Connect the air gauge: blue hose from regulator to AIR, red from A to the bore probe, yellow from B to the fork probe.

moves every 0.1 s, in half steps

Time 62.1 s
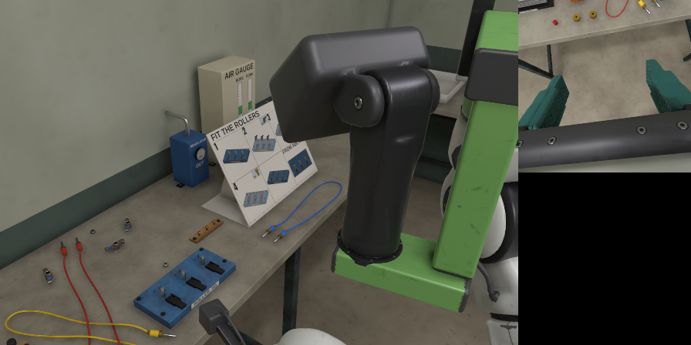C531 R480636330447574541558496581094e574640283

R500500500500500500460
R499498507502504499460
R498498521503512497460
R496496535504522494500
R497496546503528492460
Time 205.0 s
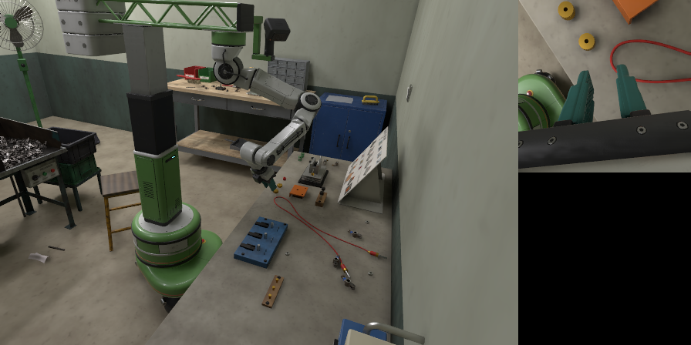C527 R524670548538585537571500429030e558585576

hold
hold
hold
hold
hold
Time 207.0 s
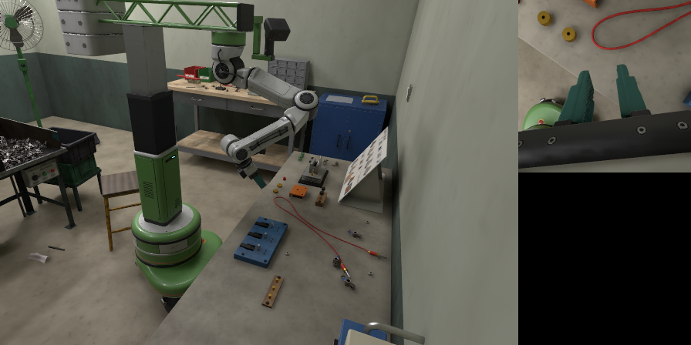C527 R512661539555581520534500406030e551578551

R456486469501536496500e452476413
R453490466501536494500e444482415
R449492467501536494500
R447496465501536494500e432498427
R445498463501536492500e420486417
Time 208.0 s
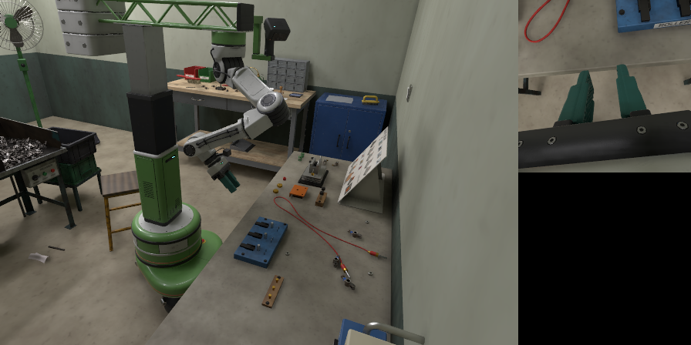C527 R485659521564574479469500405030e516573515

R443498464497536494500
R440498462497536494500
R440498462497536494500
R443498464495536495500e432488474
R447498467495534495500
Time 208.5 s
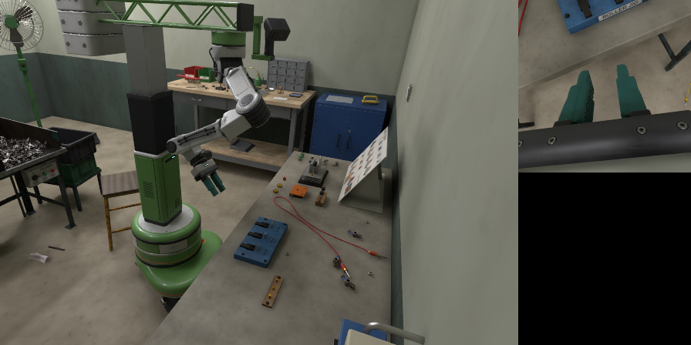C527 R470658511558569457440500420030e499572507

R457498475495526497500
R468498481498518498500
R484500491500510498500
hold
R500500500
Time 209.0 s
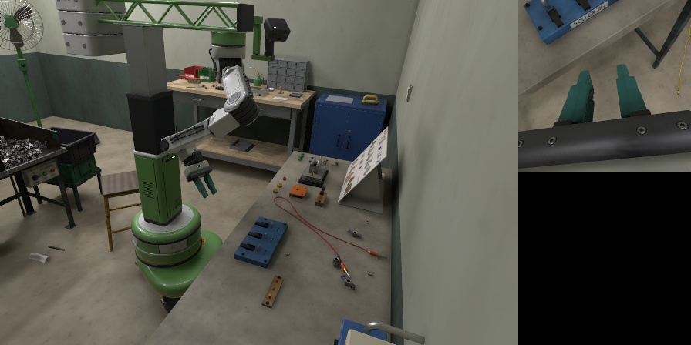C527 R463658507553567448429501429030e492571505

hold
hold
hold
hold
hold
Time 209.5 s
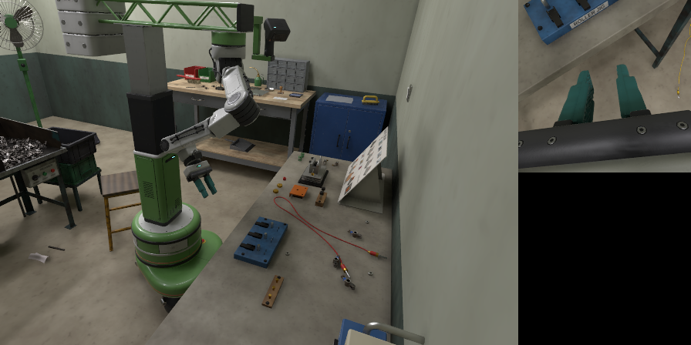C527 R463658507553567448429500429030e492571505

hold
hold
hold
hold
hold
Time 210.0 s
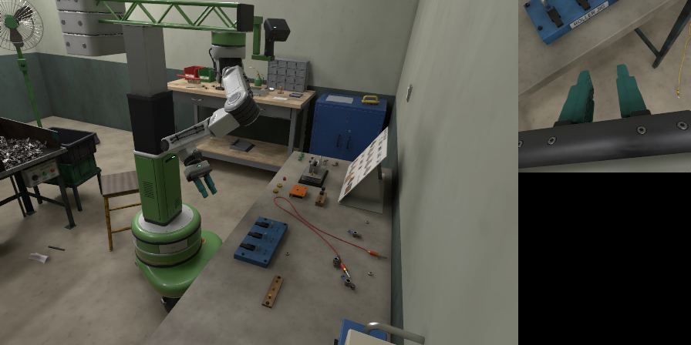C527 R463658507553567448429500429030e492571505

hold
hold
hold
hold
hold
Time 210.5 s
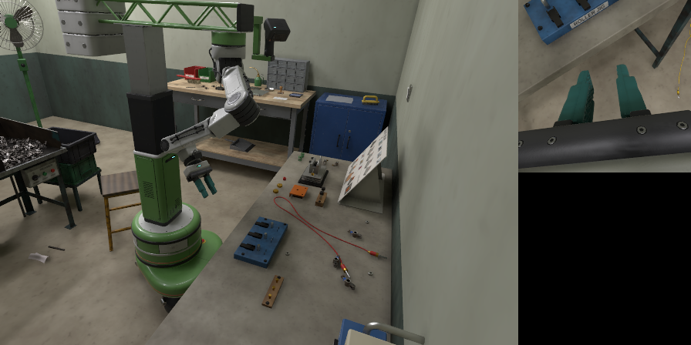C527 R463658507553567448429500429030e492571505

hold
hold
hold
hold
hold
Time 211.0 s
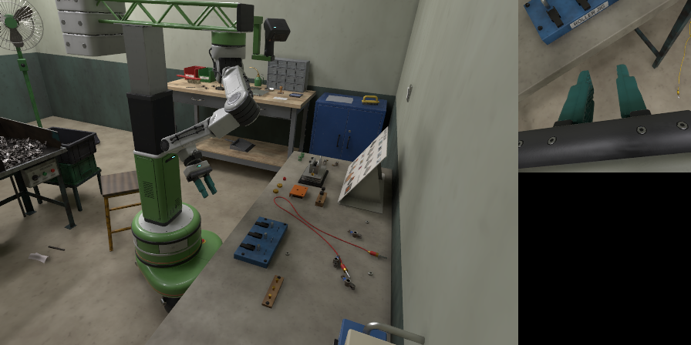C527 R463658507553567448429500429030e492571505

hold
hold
hold
hold
hold
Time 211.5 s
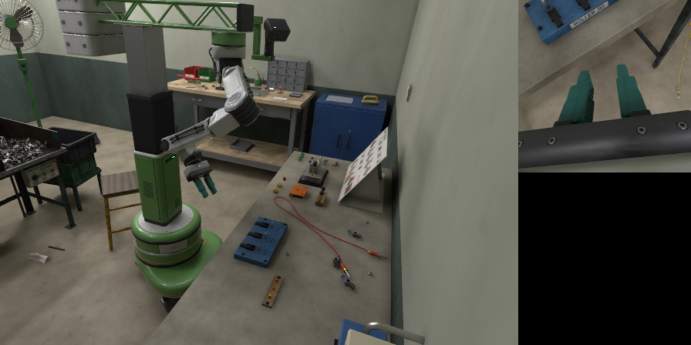C527 R463658507553567448429500429030e492571505

R512500508500492502500
R525500516501484504500
R537502526503476504500
R545502533505468503500
R552502537505464505500
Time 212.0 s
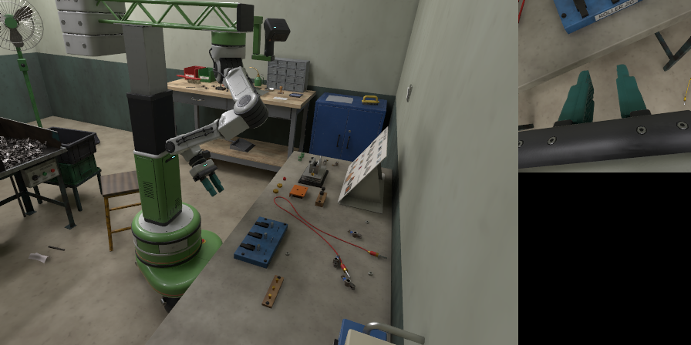C527 R471658513560570460444500417030e499573507

R553502537503464506500e557506522
R554504539503464506500e548494518
R552504539503462506500e543484515
R552502539503462506500e553488521
R552500537501462506500e558496530
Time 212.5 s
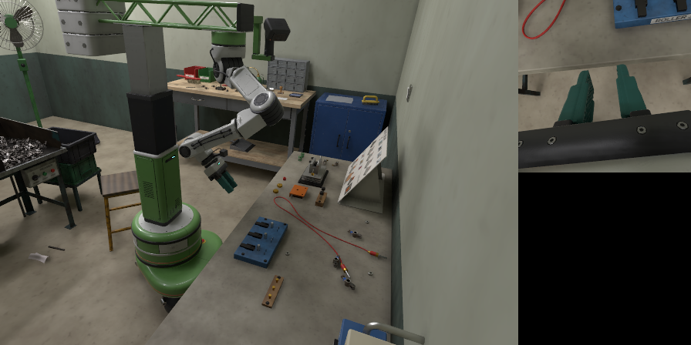C527 R485659523565574483475500403030e513572513

R552502537501462506500
R550502538501462506500
R550504538501464508500
R549504536501464508500
R548504532499462506500
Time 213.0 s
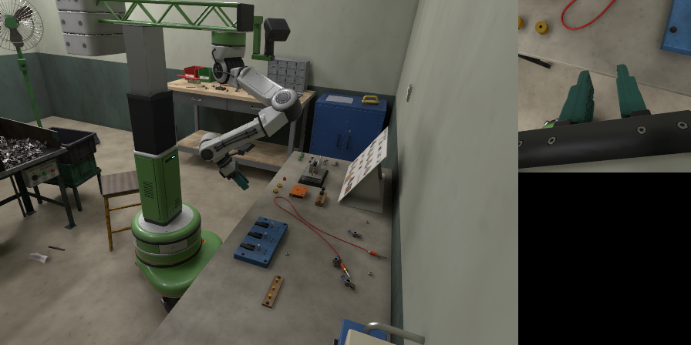C527 R497660531563578503504500400030e531572524

R546504530499462506500
R543506527499462504500
R543508525499464504500e548492552
R543508523499464504500e546492555
R542508519499462504500e549504566
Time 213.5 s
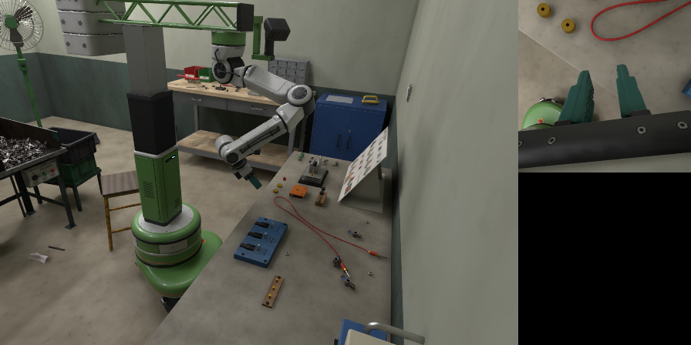C527 R510662539554581524541500409030e545570539

R542510519499462504500e548510573
R540510519497464505500e541506570
R540510519497464505500e536498565
R540510517497462505500e532498563
R540512517497464505500e528500562
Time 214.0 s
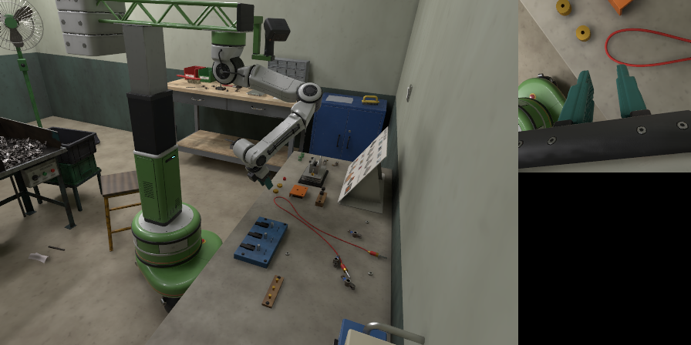C527 R520665543540584538569500427030e555571556

R538516520496466503500e523502557
R532522519496476503500
R523524516498484502500
R512516510
R505506503
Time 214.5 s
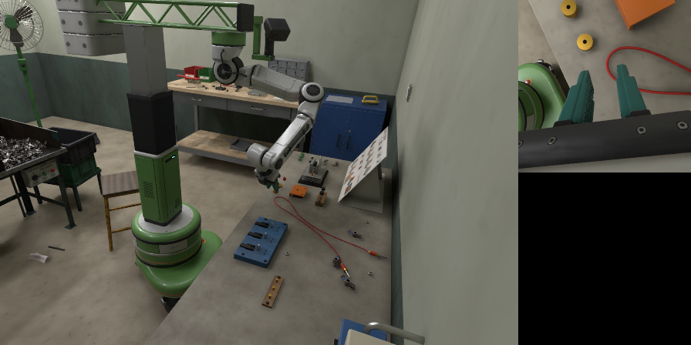C527 R527670547532585542580501439030e559573567

hold
hold
hold
R505522507500496498492
R512544512500492498500
R515552516500490500500
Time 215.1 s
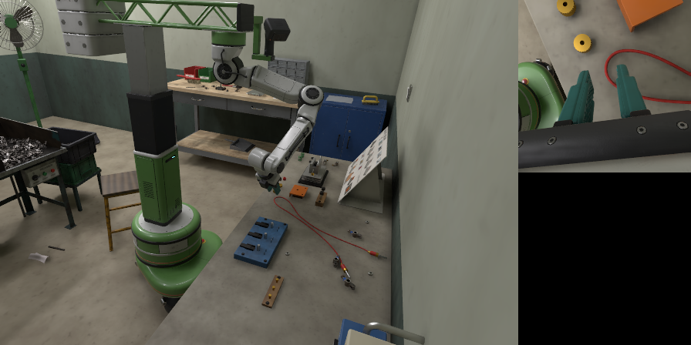C527 R528674548531585543581500442030e559576568

R513546514500492500500
R508540511
R505532507
R503518506
hold
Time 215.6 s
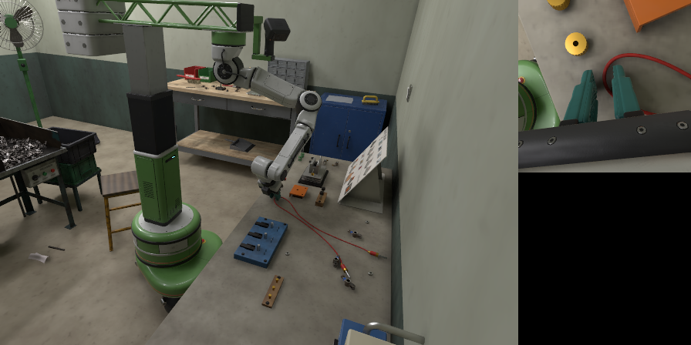C527 R530684551530585544583500445022e558582571

R500500502500500500478
hold
hold
R500500500
hold
